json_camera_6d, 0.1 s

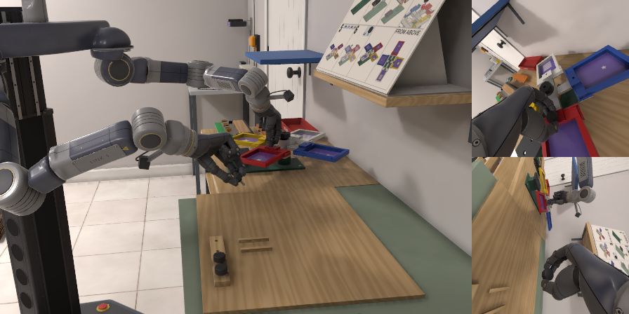R 0 44 1043, 70 70 11, 33 -47 82, 18, tips 15 29 124, 24 62 126, 7 63 125, -10 43 56, -22 42 51. L 118 -52 1492, 2 95 31, -44 28 -85, 17, tips 16 -31 124, 23 -64 125, 6 -64 125, -10 -40 63, -21 -40 57. Base. Camera 517, -2 -95 -31
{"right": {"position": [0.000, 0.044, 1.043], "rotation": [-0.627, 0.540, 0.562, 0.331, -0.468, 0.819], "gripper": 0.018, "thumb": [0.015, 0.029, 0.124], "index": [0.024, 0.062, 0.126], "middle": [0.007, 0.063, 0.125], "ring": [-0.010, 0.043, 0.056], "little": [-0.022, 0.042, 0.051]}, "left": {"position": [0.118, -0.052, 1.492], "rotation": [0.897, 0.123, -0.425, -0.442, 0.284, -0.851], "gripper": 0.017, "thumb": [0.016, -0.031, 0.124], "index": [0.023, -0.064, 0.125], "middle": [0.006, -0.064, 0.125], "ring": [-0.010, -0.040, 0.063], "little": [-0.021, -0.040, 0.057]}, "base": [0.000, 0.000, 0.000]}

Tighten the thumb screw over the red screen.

{"right": {"position": [0.000, 0.043, 1.043], "rotation": [-0.627, 0.541, 0.561, 0.331, -0.467, 0.820], "gripper": 0.004, "thumb": [0.017, 0.042, 0.120], "index": [0.022, 0.053, 0.123], "middle": [0.006, 0.059, 0.124], "ring": [-0.010, 0.043, 0.056], "little": [-0.021, 0.041, 0.051]}, "left": {"position": [0.118, -0.052, 1.493], "rotation": [0.640, 0.224, -0.735, -0.769, 0.203, -0.607], "gripper": 0.003, "thumb": [0.017, -0.051, 0.117], "index": [0.023, -0.054, 0.122], "middle": [0.005, -0.054, 0.121], "ring": [-0.010, -0.040, 0.061], "little": [-0.020, -0.039, 0.056]}, "base": [0.000, 0.000, 0.000]}
